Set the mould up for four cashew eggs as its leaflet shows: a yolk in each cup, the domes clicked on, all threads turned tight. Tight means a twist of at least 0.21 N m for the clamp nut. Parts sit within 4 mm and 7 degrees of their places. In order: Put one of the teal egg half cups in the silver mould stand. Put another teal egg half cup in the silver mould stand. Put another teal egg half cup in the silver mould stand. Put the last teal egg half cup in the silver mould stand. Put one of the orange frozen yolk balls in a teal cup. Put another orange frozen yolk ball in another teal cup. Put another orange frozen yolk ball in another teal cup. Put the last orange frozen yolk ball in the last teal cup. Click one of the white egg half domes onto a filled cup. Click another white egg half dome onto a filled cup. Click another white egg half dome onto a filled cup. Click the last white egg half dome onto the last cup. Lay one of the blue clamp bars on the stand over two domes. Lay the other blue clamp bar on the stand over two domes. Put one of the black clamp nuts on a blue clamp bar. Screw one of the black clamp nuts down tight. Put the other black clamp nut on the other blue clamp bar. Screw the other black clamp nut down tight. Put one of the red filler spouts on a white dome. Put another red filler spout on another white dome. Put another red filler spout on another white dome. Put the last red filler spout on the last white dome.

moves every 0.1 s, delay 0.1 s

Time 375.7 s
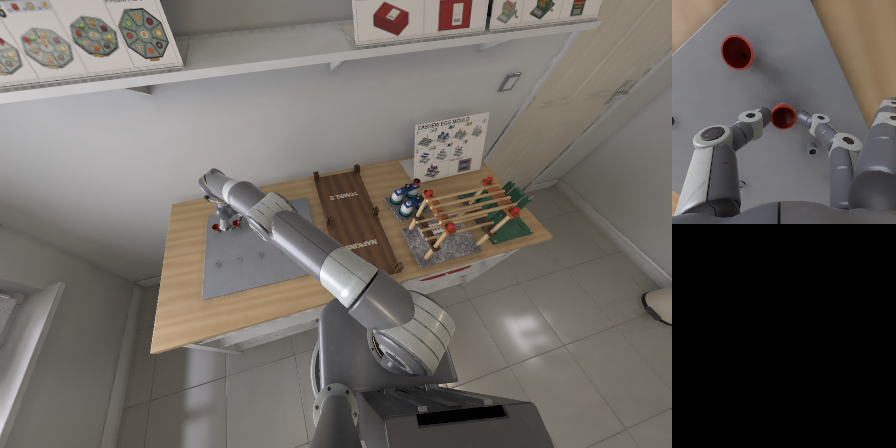C557 R386716393488599505538500592029t500472676i530620661m500524678r470623659e464613328 E495557

R500498500i500492506m500485495r500492506
R500491500t500510497i500495504r500492506
R501481500i500498501r500492506
R505471501r500492505
R511465502500499500500i500499500r500492505
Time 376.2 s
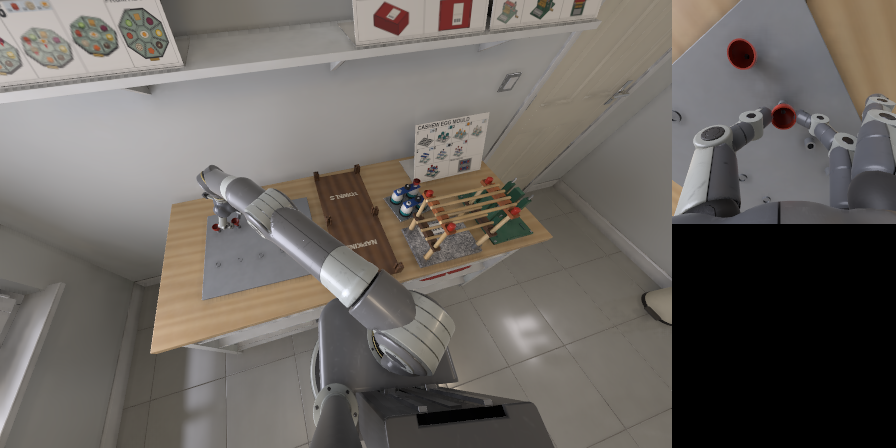C557 R387709393487599506538500592027t500473676i530608670m500524678r470611668e464605327 E495557

R526468506500498500500i500495503r500492505
R540476509500498500500i500493504r500492505
R549485510499497500500i500493504r500492505
R552493510499497499500
R552497511500497499500i500496502
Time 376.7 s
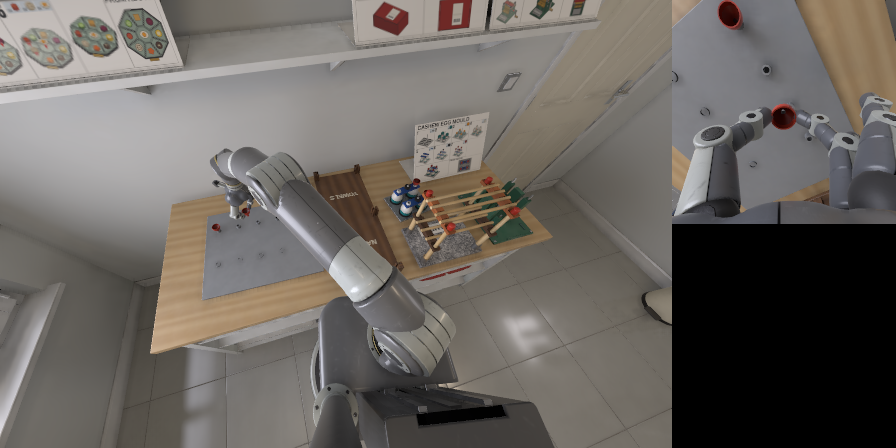C557 R408697398487599505534499594027t500473676i530601674m500524678r470599675e475580330 E495557

R552497511500497500500
R553496511499497500500
R553497512499497499500i500497501
R553497512499497499500
R553497511500497499500
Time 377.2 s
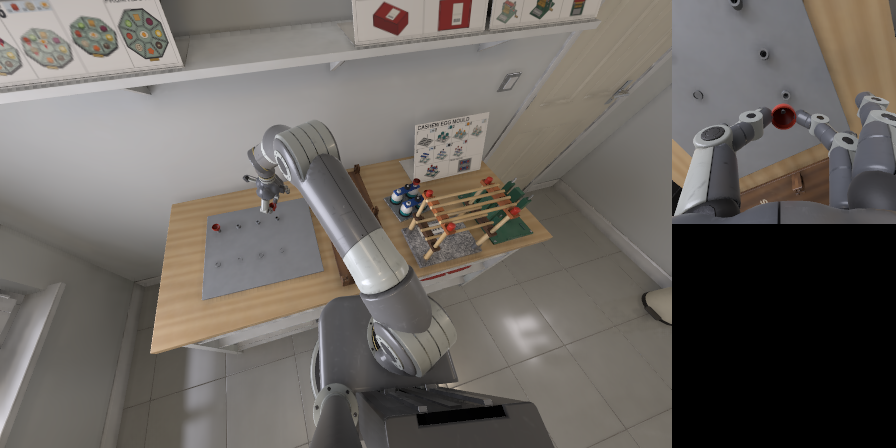C557 R438696404487599504528499596027t500473676i530597675m500524678r470598675e492568335 E495557

R553497510500497499500i500497501r500500499
R552497511499497500500
R552497512499497500500
R553497512500497499500r500497501
R553497511500497499500
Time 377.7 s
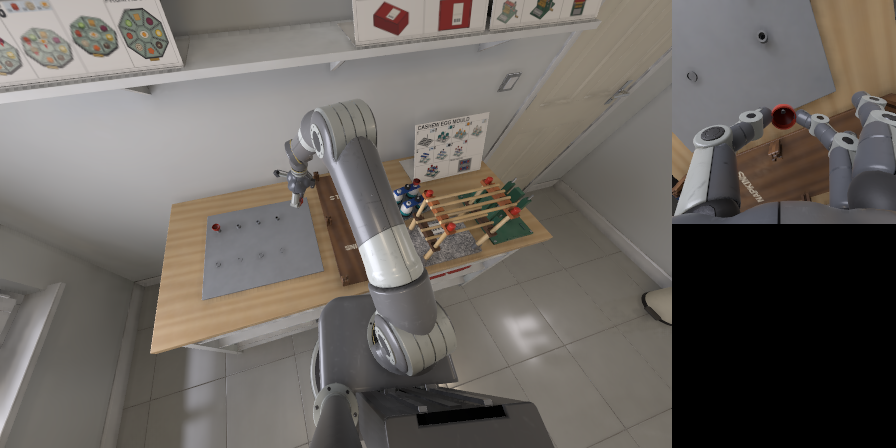C557 R467694410487599504522499598027t500473676i530594676m500524678r470597675e508561339 E495557

R552497510499497500500e534494507
R553497511499497500500e534496507
R553497512500497500500e531496505
R552497511500498500500e530498504
R552497511500498499500
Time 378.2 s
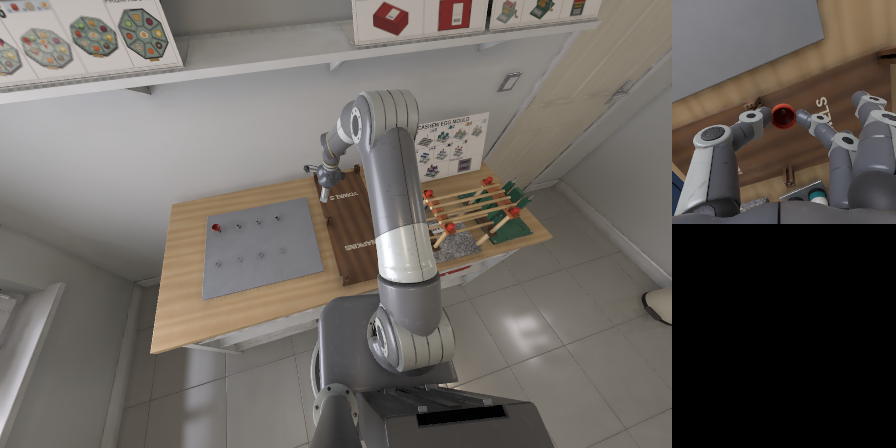C557 R497692416486599503516499599027t500473676i530594676m500524678r470595676e526559343 E495557

R553497511500497499500
R553497511500497500500
R553497511499497500500
R553497511499497500500
R552497511500497500500
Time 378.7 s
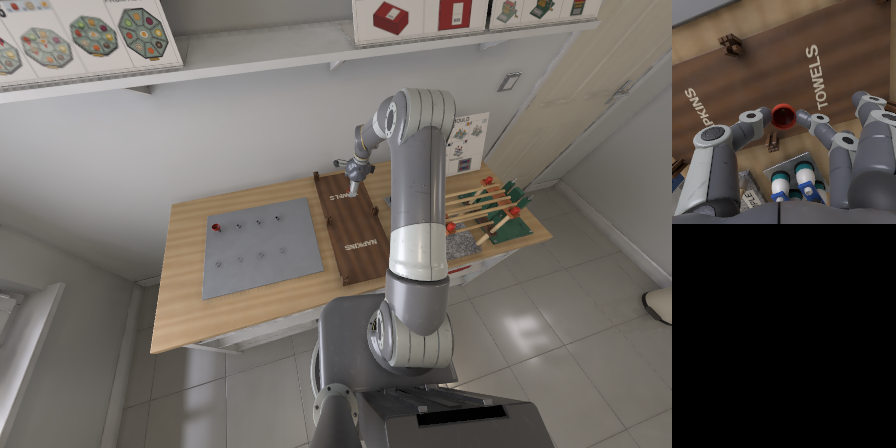C557 R526691422486599501510500599027t500473676i530594676m500524678r470595676e542560344 E495557

R552497511500497499500
R553497511500497499500
R553498511500497500500
R553497511501497500500
R552497511501497500500
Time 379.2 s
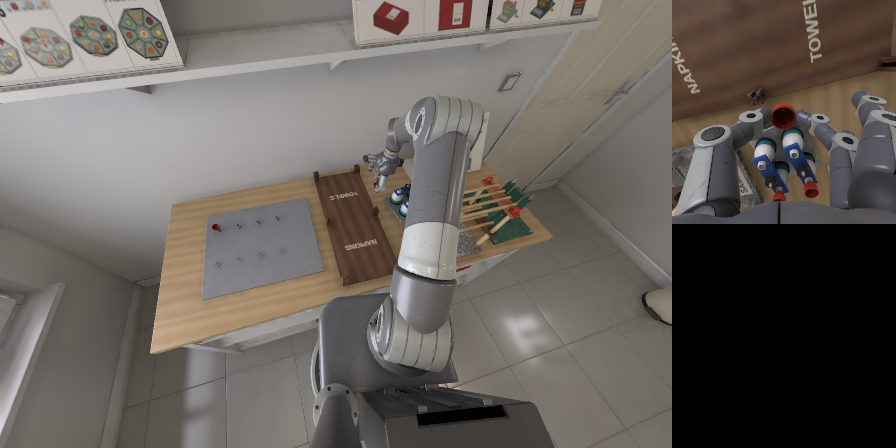C557 R556689428487599501504499600027t500473676i530594676m500524678r470595676e557565346 E495557

R551497511500497500500
R549499511500498499500
R540502509500498499500
R528505505
R513504503
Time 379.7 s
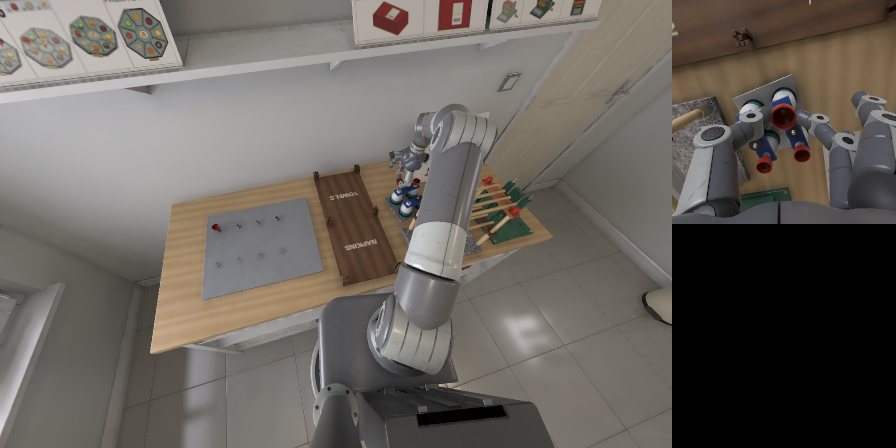C557 R579689433487599500499500600027t500473676i530594676m500524678r470595676e567575348 E495557

hold
hold
hold
R500507500501500500500
R500515500502499501500
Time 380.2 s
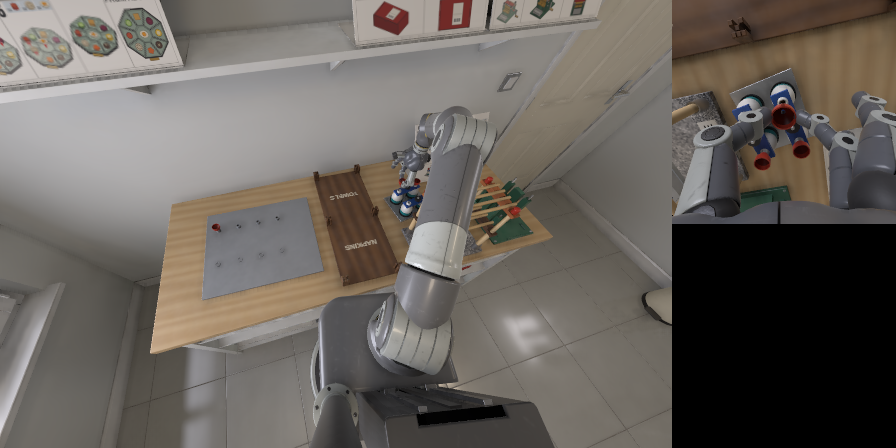C557 R580691434487599501499499600027t500473676i530594676m500524678r470595676e568575349 E495557

R500519499
R500517499501500500500
R500513500
R500507500
R500504500
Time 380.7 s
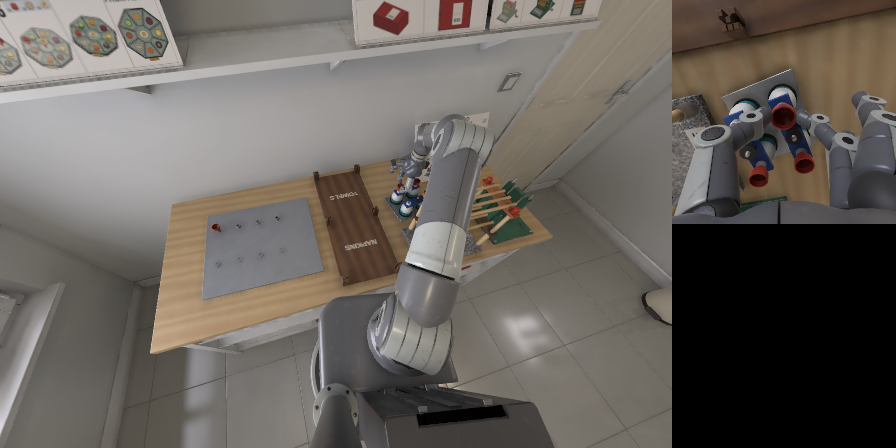C557 R580699433487599502499498600027t500473676i530594676m500524678r470595676e569579350 E495557

R500504500
hold
hold
hold
Rt500505499m500492498
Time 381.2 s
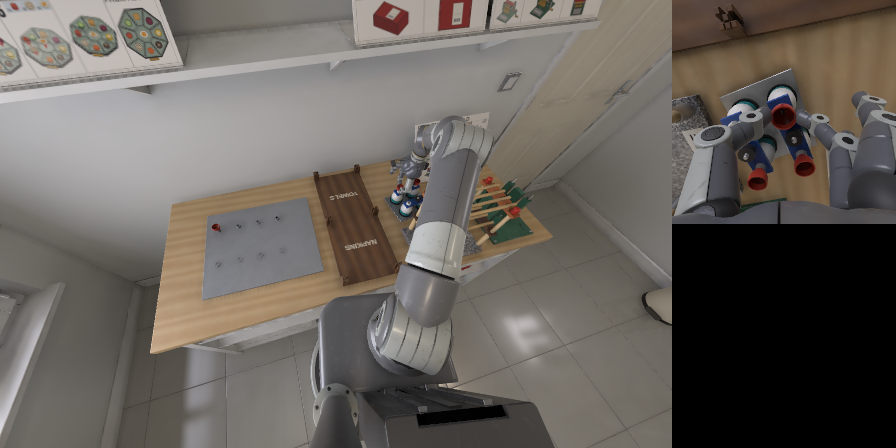C557 R580700433487599502499497600027t500473676i530594676m500524678r470595676e569580350 E495557

R500499500t500499500m500499500
R500498500t500498500m500501500
R500497500t500497500m500503500
R499490500t500497500m500504500
R496482499t500493500i500509496m500508500r500509496
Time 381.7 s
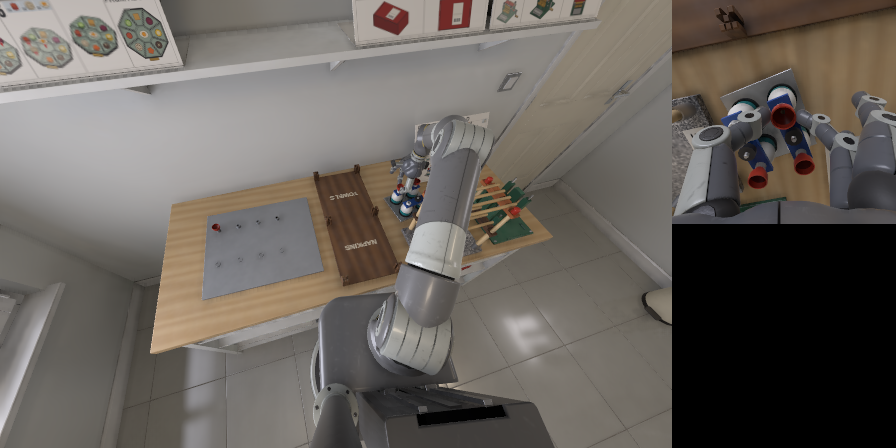C557 R580698433487599502499497600033t500470676i530594676m500527678r470595676e569578349 E495557

R482480496500501501500t500495500i500517491r500517491
R466484492499502501500t500496500i500520488r500517491
R454491490499502501500i500516489r500516489
R448498489500503502500i500515489r500514489
R448501488500503502500r500511491
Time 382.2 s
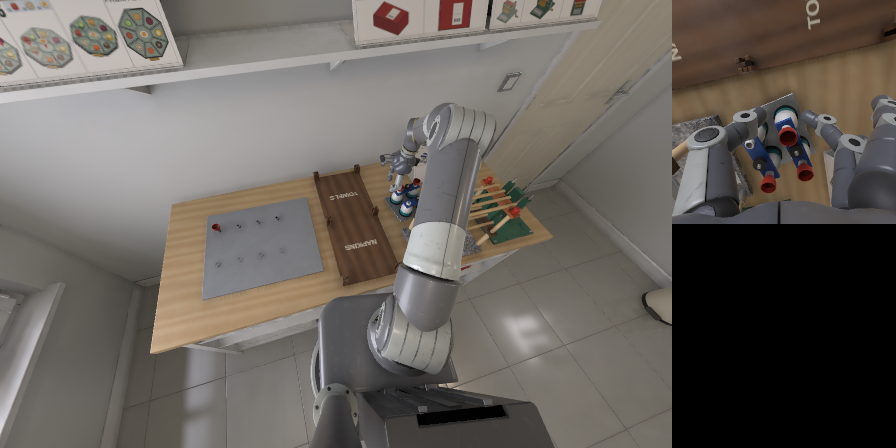C557 R561691429485599503503497600045t500465676i530617663m500533679r470616664e561567346 E495557

R448501488499502502500i500507494r500508494
R447502489499502502500r500504497
R447502489500503502500
R447502488500503502500
R448501488500503502500
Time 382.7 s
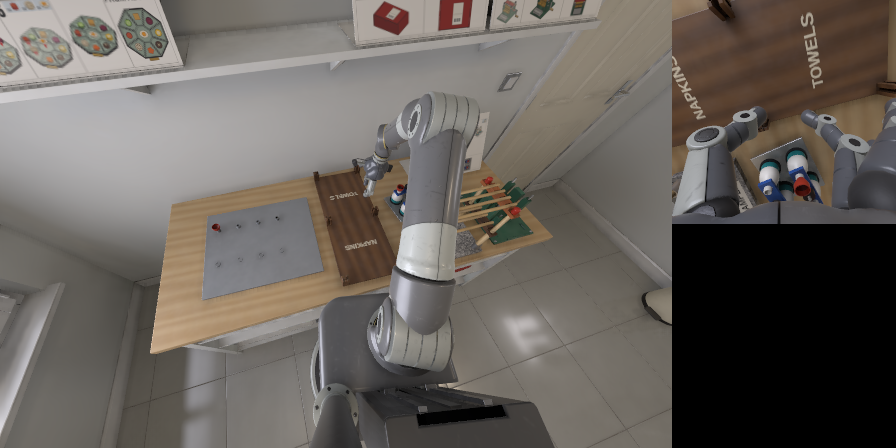C557 R531692423482598504508498600045t500465676i530624657m500534679r470624657e548561345 E495557

R448501488500503502500i500501500
R448501489500502502500
R448501489500502502500
R448502488500503502500
R447502488500503502500
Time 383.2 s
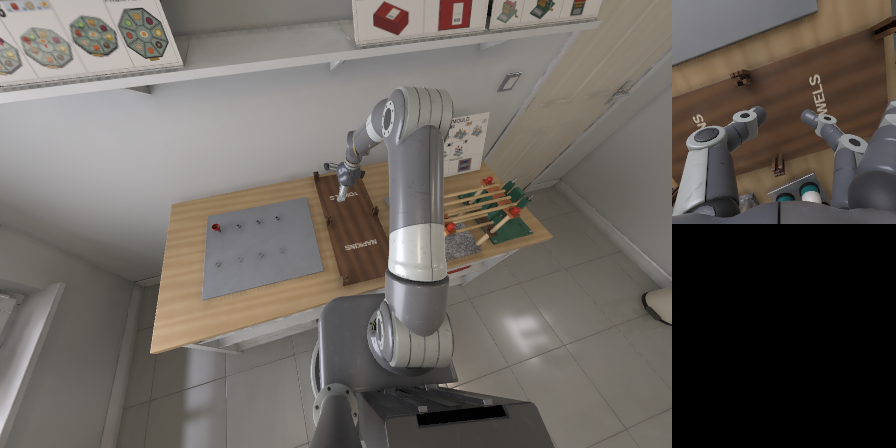C557 R502693417478598505514498599045t500465676i530625657m500534679r470624657e534558343 E495557

R447502488500502502500
R447502488500502502500
R448501488500503502500
R448501489501503502500
R448502489501502502500
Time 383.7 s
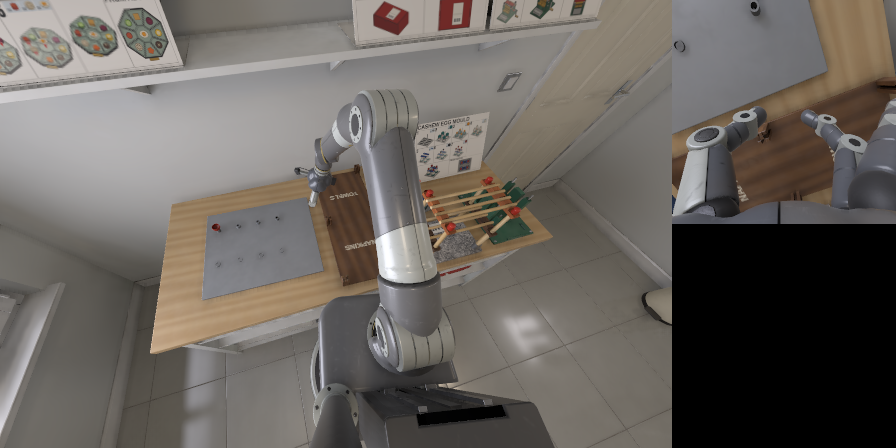C557 R472694410476597506519499598045t500465676i530625657m500534679r470624657e519559341 E495557

R448502488500503502500
R447501488500503502500
R447501489501502502500
R448501488501502502500
R448502488501503502500
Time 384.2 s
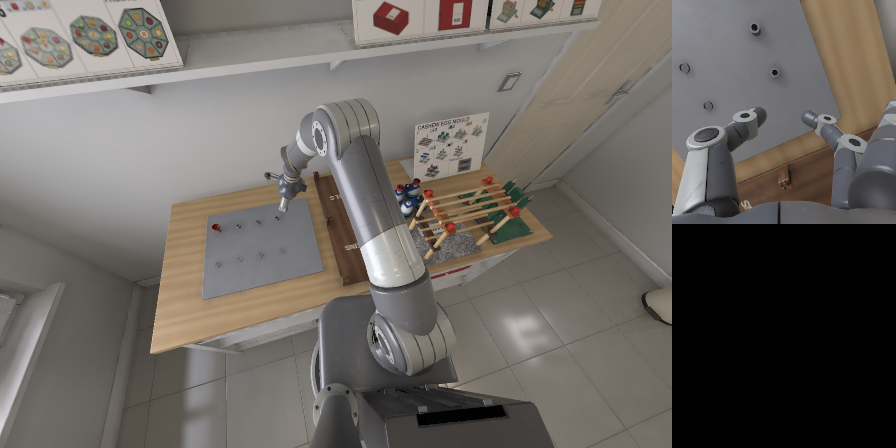C557 R443695404473596508524499597045t500465676i530625657m500534679r470624657e503562338 E495557

R447501488501503502500
R447501488501503502500
R448502489501503502500
R448502489501502503500
R448501488501502503500
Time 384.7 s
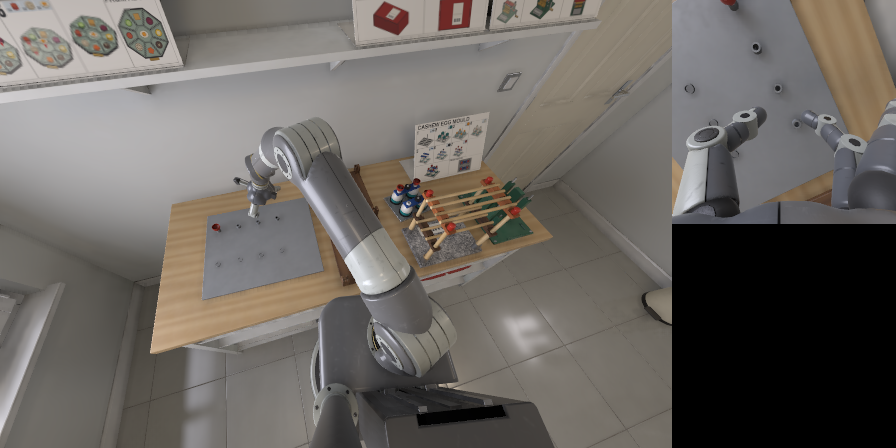C557 R413696397470595510529499596045t500465676i530625657m500534679r470624657e486570332 E495557

R448501488501503502500
R447501488501503502500
R447502488501503502500
R448502489501503502500
R449501489501503502500
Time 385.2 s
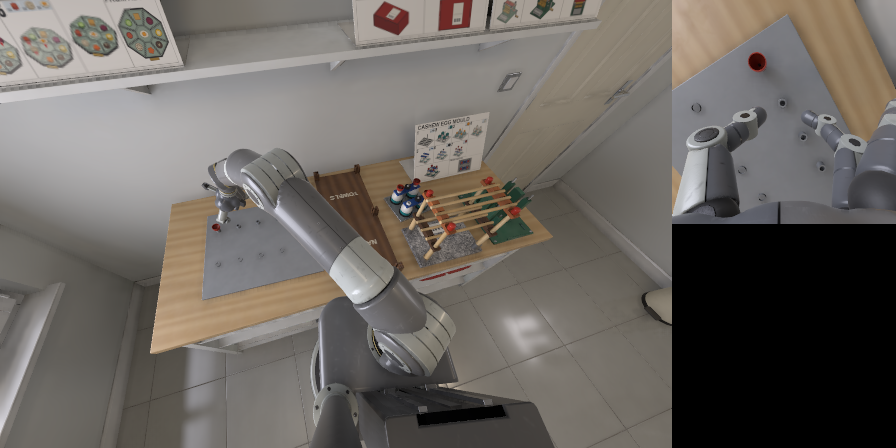C557 R384697391468594512535500594045t500465676i530625657m500534679r470624657e469583325 E495557

R450502489501502502500
R460505491501502502500
R473508494
R487505497501501502500
R496501500
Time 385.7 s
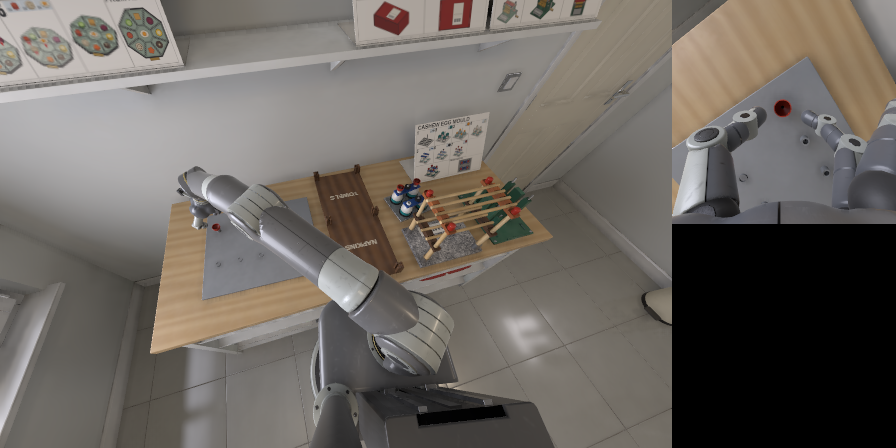C557 R365700387466593514538500593045t500465676i530625657m500534678r470624657e460598320 E495557

hold
hold
hold
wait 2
R502500501
hold
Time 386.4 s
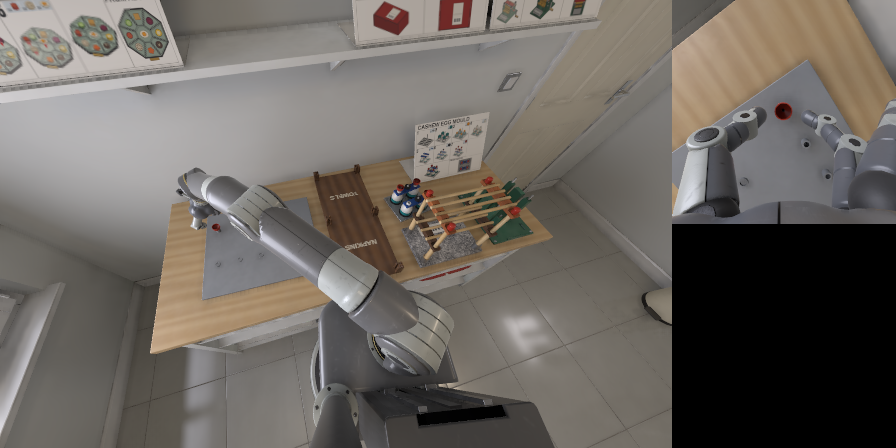C557 R365699387465593514538500592045t500465676i530625657m500534678r470624657e460598320 E495557

hold
hold
R500507499
R499514499
R499520500
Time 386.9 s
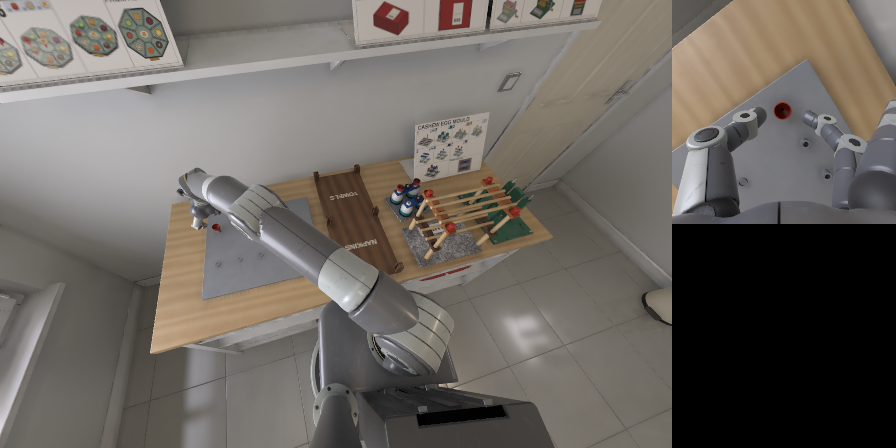C557 R365702387466593514538500592045t500465676i530625657m500534678r470624657e460600321 E495557

R499522500
R500523500
R500521500
R500518500
R500513500
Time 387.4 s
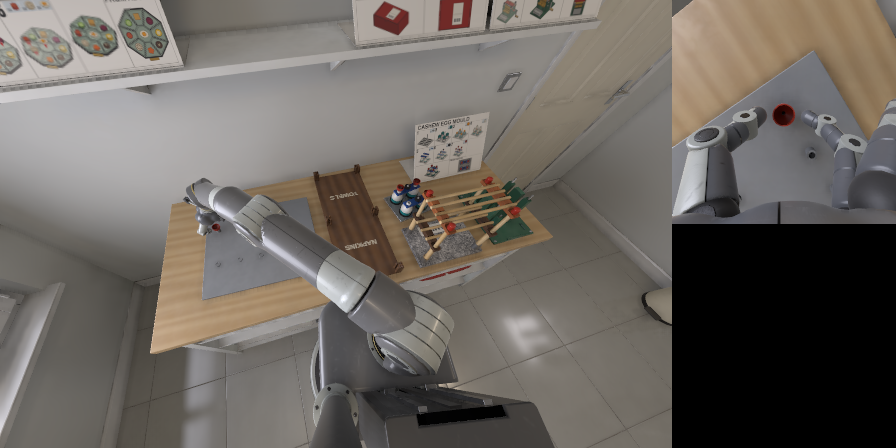C557 R365714387466593514538500592045t500465676i530625657m500534679r470624657e459610321 E495557

R501507500
hold
hold
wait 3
Rt500505500m500494500
hold
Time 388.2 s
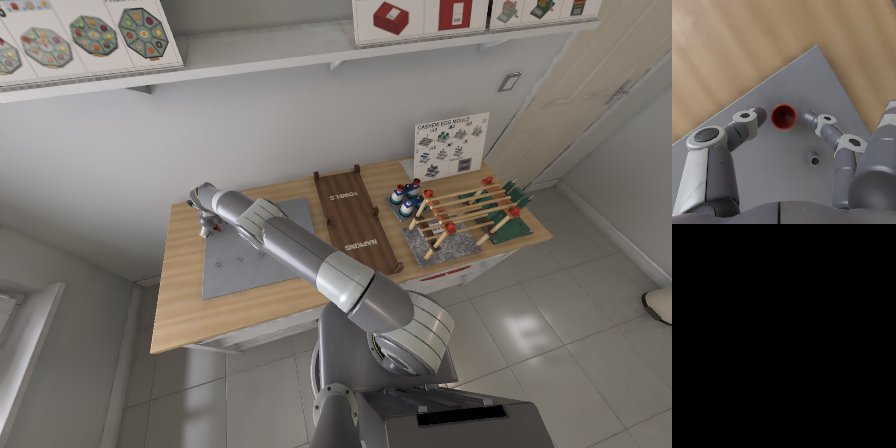C557 R365716387465593514538500592045t500465676i530625657m500534679r470624657e459611322 E495557

Rt500505500m500494500
Rt500505500m500494500
Rt500505500m500494500
Rt500505500m500494500
Rt500502500m500497499
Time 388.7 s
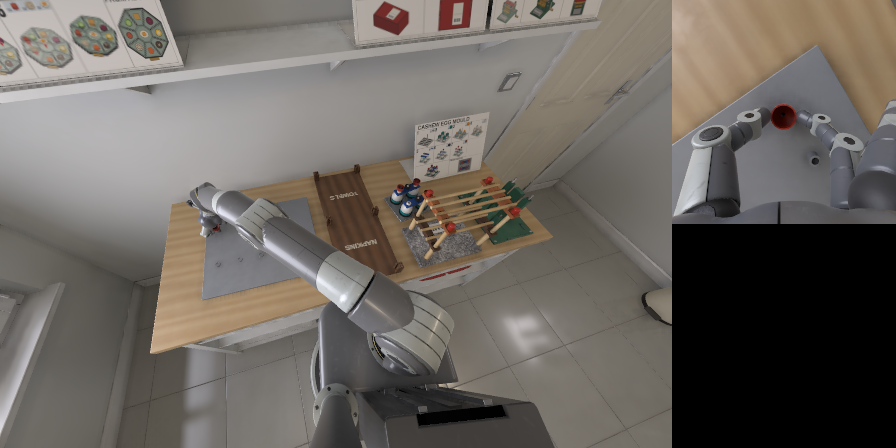C557 R365716387465593514538500592031t500471676i530625657m500525679r470624657e459611322 E495557

Rt500505498i500498502m500491496r500498502
Rt500508497i500494505m500486494r500494505
Rt500510496i500492507m500484494r500493506
R500494500t500510497i500492507m500485495r500492506
R500486500i500492506r500492506
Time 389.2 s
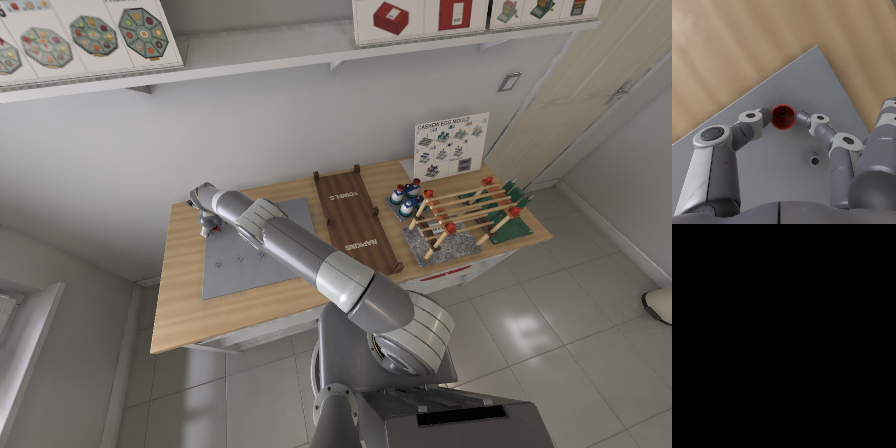C557 R365716387466593514538500592028t500472676i530619662m500524678r470619662e459610322 E495557

R503475500500499500500i500492506r500492506
R508467500500498499500i500492505r500492505
R519465503500496500500i500492505r500492505
R535473505500492500500r500492505
R548482507499490499500i500493504r500492505
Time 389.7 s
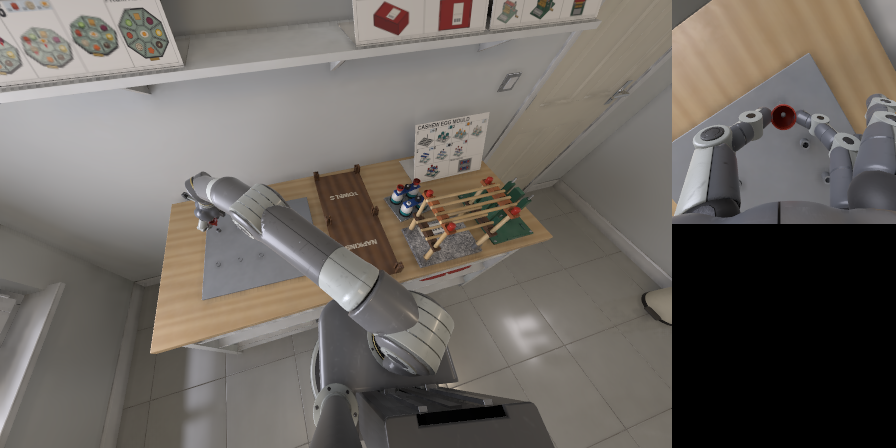C557 R371701388464592513533499594028t500473676i530607670m500524678r470607670e465590324 E495557

R553491507499489499500e537464524
R555497507499488500500e541470526
R555498507499488500500i500496502r500498501e541476524
R555497508499488499500
R555498508499488499500
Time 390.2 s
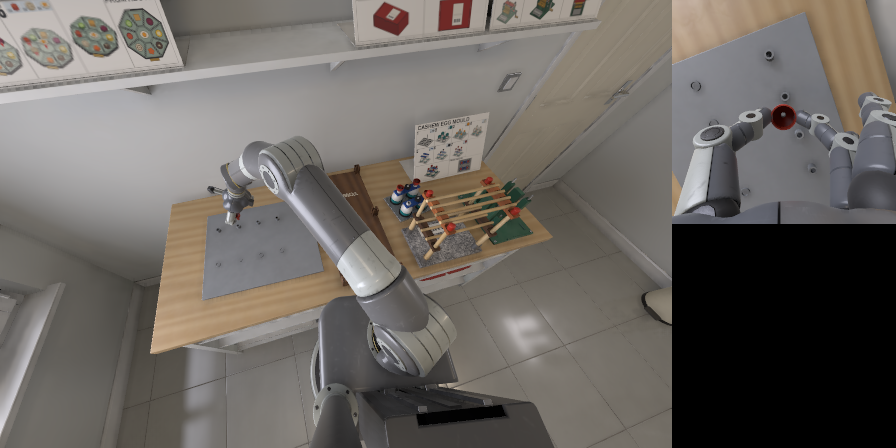C557 R400697391463593506512499599028t500473676i530600674m500524678r470600675e487573335 E495557

R555499508499488499500i500497501r500499500
R555498508499488500500
R555497508499488500500
R556498508499488499500i500497501r500497501
R555499508499488499500
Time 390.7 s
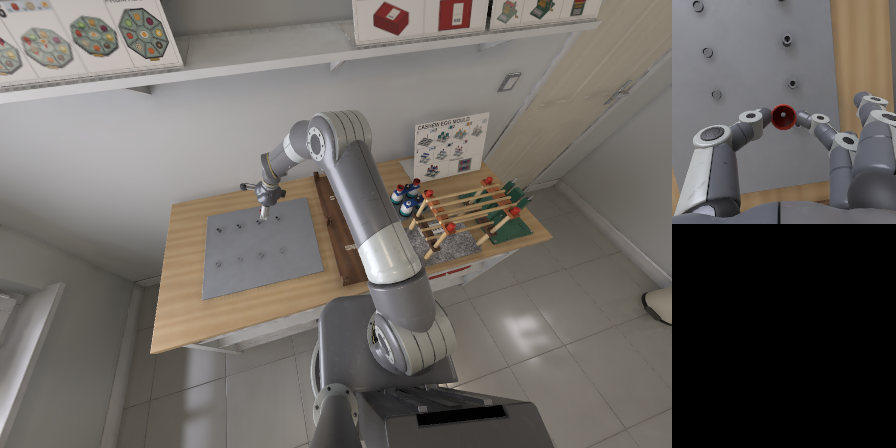C557 R430696395463593497489498599028t500473676i530596676m500524678r470598675e510566344 E495557

R554498507499488500500
R555498508499488500500
R555498508499488499500
R554498508499489499500
R554498507499489500500
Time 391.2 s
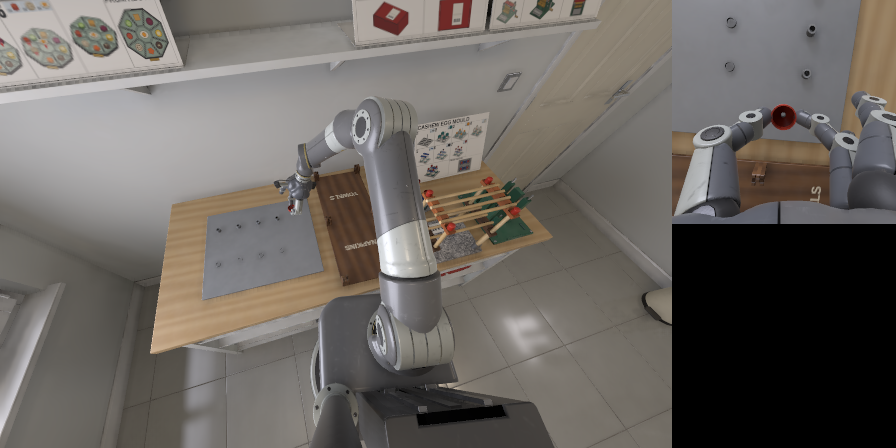C557 R460694399465593489466499594028t500473676i530594676m500524678r470596676e530564347 E495557

R554498507499488500500
R554498508499488500500
R554498508499488499500
R554498508499488499500
R553498508500489500500
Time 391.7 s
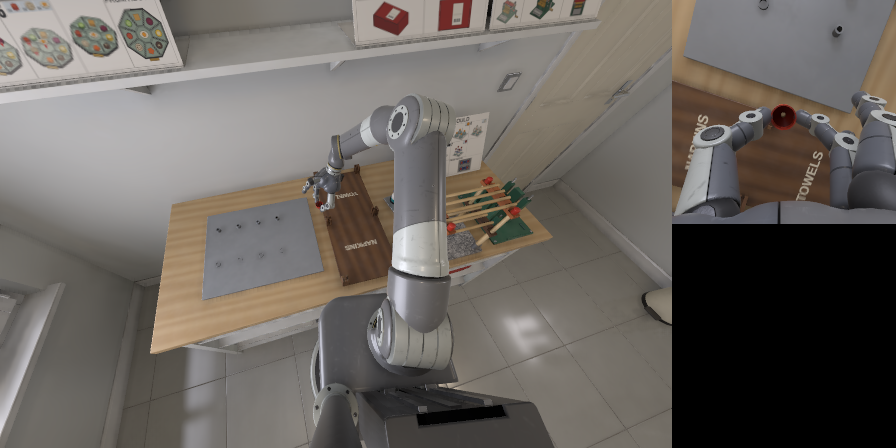C557 R491693403468593481446499584028t500473676i530594676m500524678r470596676e546566348 E495557

R554498507500489500500
R554498507499488499500
R553498507499488499500
R553498508500489499500
R553498507500489499500
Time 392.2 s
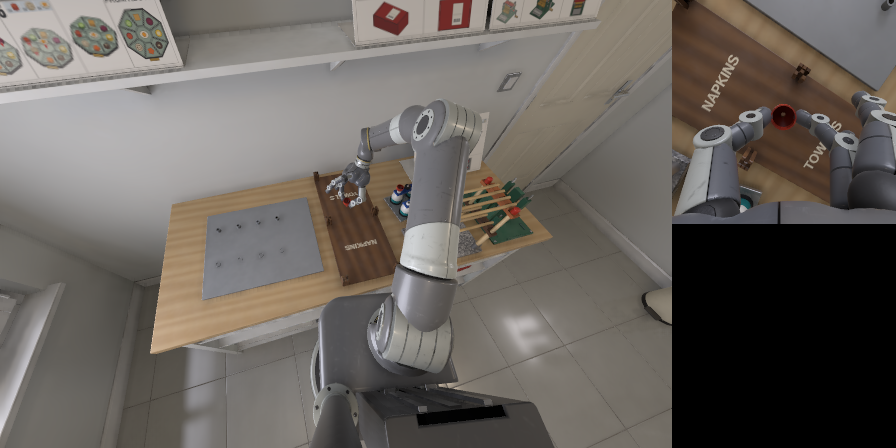C557 R521692407473593474428499570028t500473676i530594676m500524678r470596676e559569347 E495557

R553497507499488500500
R554497508499488500500
R554498507500488499500
R553498507500488499500
R552498507500489499500
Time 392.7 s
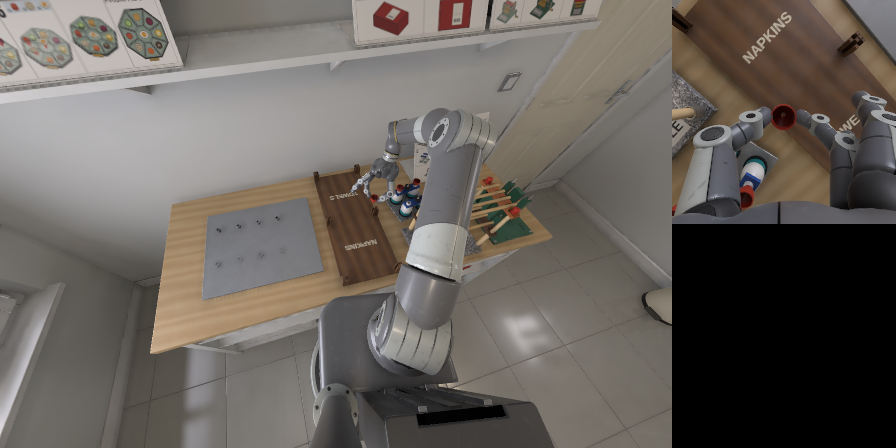C557 R551690411480593469414499551028t500473676i530594676m500524678r470596676e568575348 E495557

R553498507500489499500
R553498507500488500500
R553498507500488500500
R546501506500490499500
R535505504500492499500
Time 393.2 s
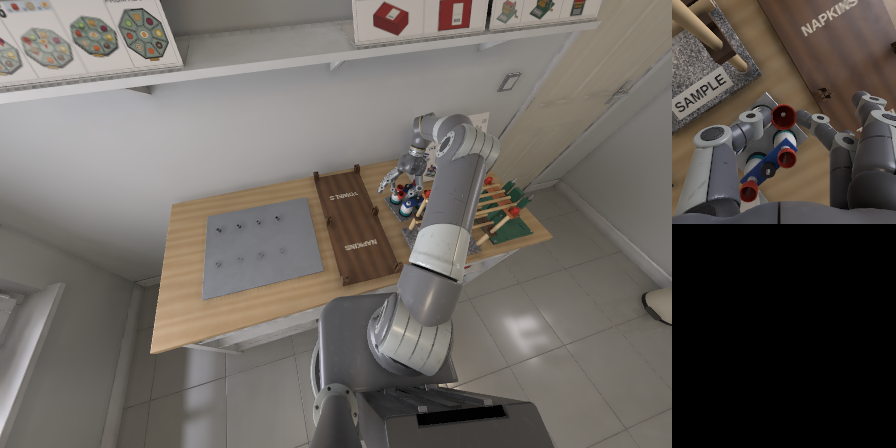C557 R581689414487593465405498531028t500473676i530594676m500524678r470596676e575585350 E495557

R521505502500495499500
R508502501
hold
R499500500500500499500
hold
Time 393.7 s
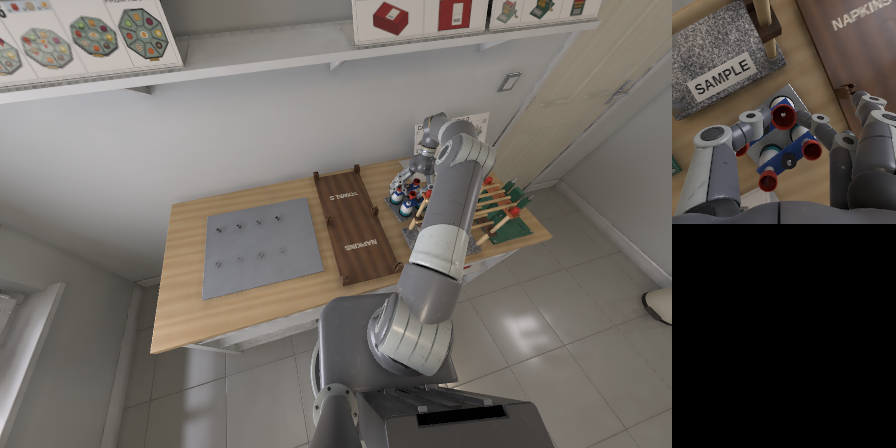C557 R589690415490593464403499526028t500473676i530594676m500524678r470596676e576589351 E495557

hold
R500500500
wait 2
R499508500498500500500
R499515499497500501500
R499518500
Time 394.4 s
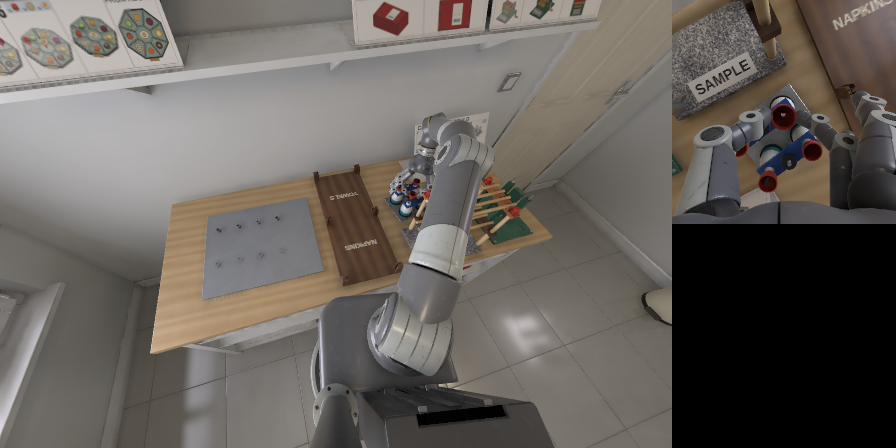C557 R588693415490592463403500526028t500473676i530594676m500524678r470596676e575593352 E495557

R500517500
R500513499
R500507500
R500504501
R500504500
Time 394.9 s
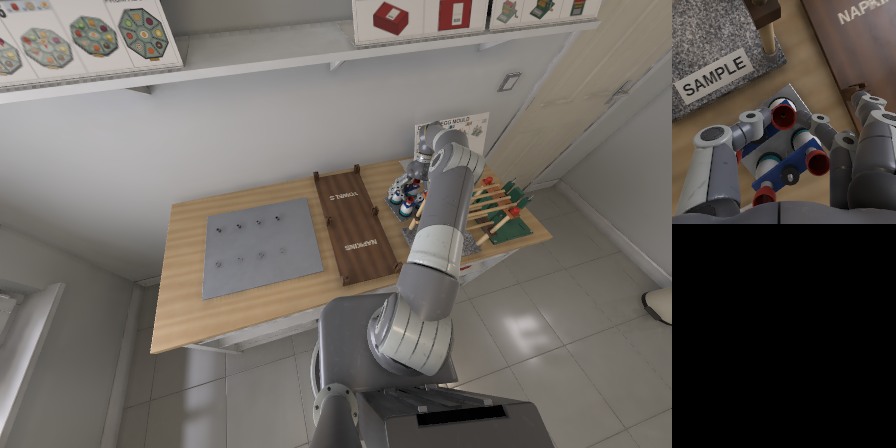C557 R588700415489592462403499526028t500473676i530594676m500524678r470596676e575597353 E495557

R500503500
hold
hold
R500500500t500507498m500489497r500499500
Rt500502499m500496499
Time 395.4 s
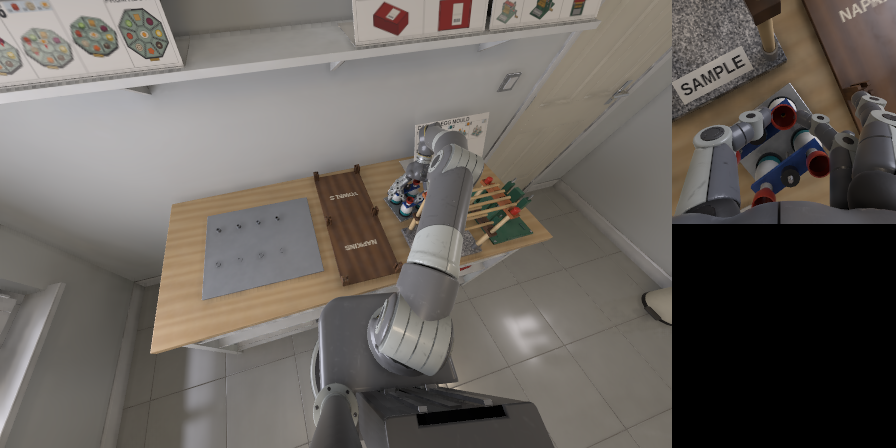C557 R588701415489592462403499526028t500473675i530594676m500524678r470596676e575598353 E495557

R500499500t500499500m500501500r500501500
R500497500t500498500m500502500r500501500
R500489500t500497500m500503500
R501480499t500496500m500504500
R507470499502500499500t500488500i500514493m500512500r500514492
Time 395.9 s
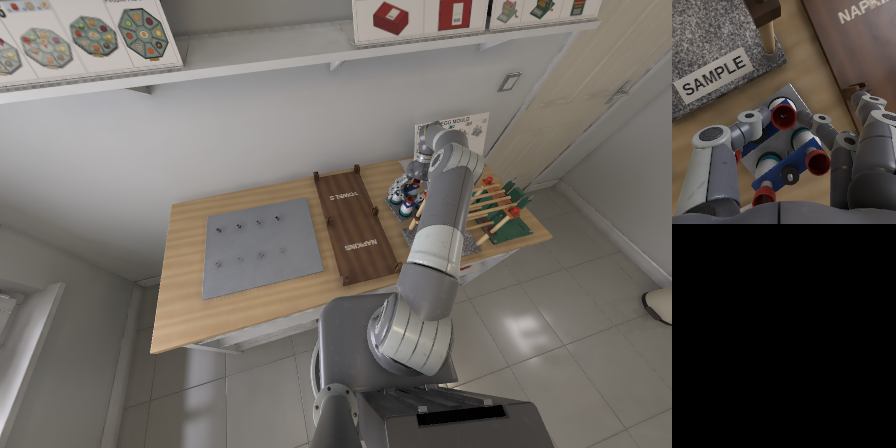C557 R588697415489592462403499525033t500470676i530594676m500527678r470596676e575594352 E495557

R514463499505500498500t500490500i500520489r500517490e509467486
R522458502508500498500i500522486r500517490
R525456505510500498500i500516489r500515490
R513454511508500498500i500512491r500512491
R497453518504500499500i500508494r500509492
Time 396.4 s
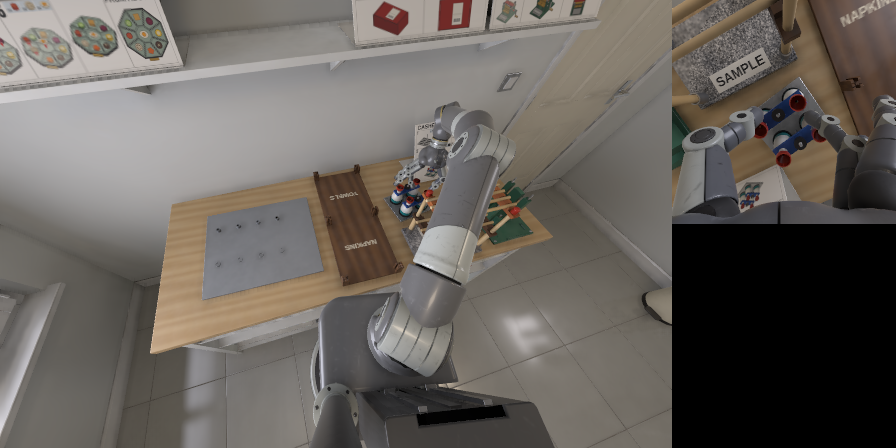C557 R598675417493596474403499525055t500460676i530618662m500538678r470617663e579576344 E495557

R488455521r500506495
R487459521
R489472516i500501499
R491485511
R495495505
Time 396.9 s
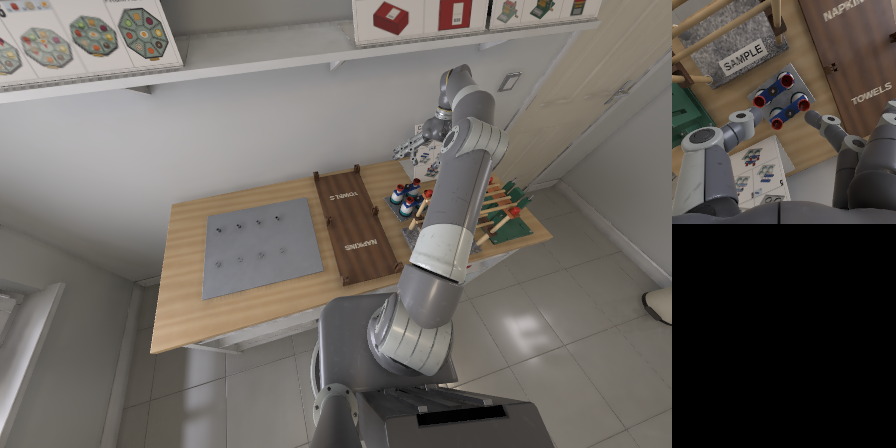C557 R593654427493597477403499525055t500460676i530624657m500538678r470625657e572579348 E495557

hold
hold
hold
hold
hold
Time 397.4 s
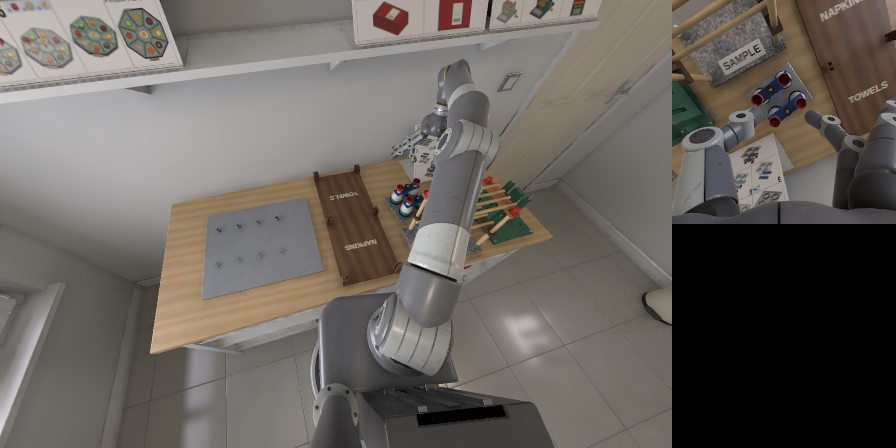C557 R592654428493597476403499525055t500460676i530623658m500538678r470625657e571579349 E495557

hold
hold
hold
hold
hold
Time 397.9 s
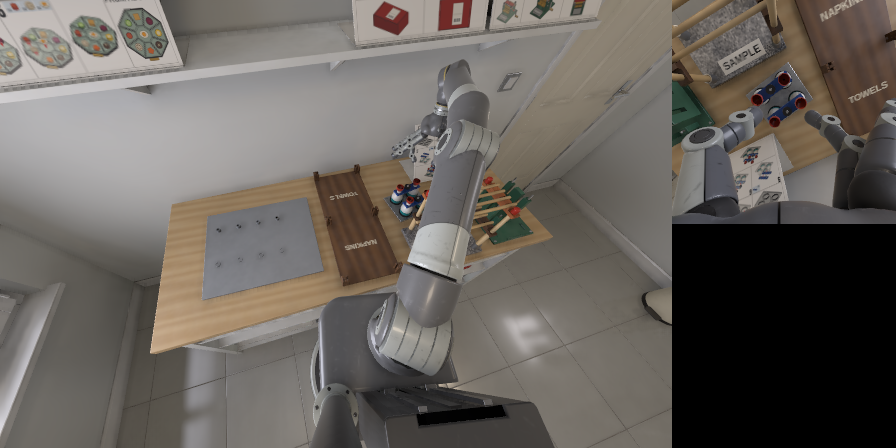C557 R592654428493597476403499525055t500460676i530623658m500538678r470625657e571579349 E495557

hold
